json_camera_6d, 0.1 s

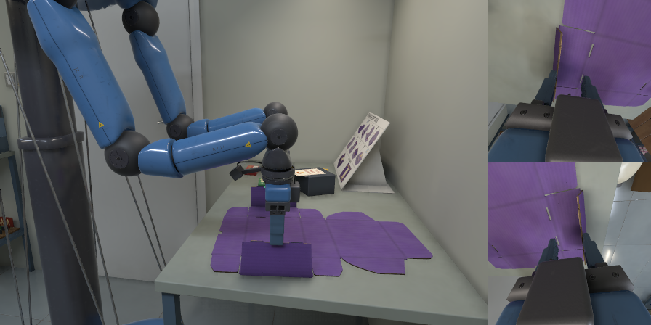R 71 152 730, 1 95 31, -7 31 -95, 50. L 95 73 1053, 0 99 16, -7 16 -99, 50. Base. Camera 412, 0 -97 -24
{"right": {"position": [0.071, 0.152, 0.730], "rotation": [0.997, 0.015, -0.070, -0.071, 0.313, -0.947], "gripper": 0.050}, "left": {"position": [0.095, 0.073, 1.053], "rotation": [0.998, 0.013, -0.068, -0.069, 0.158, -0.985], "gripper": 0.050}, "base": [0.000, 0.000, 0.000]}

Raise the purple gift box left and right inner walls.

{"right": {"position": [0.071, 0.154, 0.732], "rotation": [0.998, 0.015, -0.069, -0.070, 0.323, -0.944], "gripper": 0.050}, "left": {"position": [0.095, 0.075, 1.053], "rotation": [0.998, 0.013, -0.069, -0.070, 0.147, -0.987], "gripper": 0.050}, "base": [0.000, 0.000, 0.000]}
